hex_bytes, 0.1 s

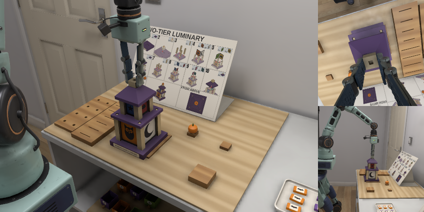R -85 397 809, 0 100 0, -82 0 57, 28. Base. Camera 1447, -1 53 85, 100 3 0

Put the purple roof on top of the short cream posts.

7FE7FF804800800800E09800800800
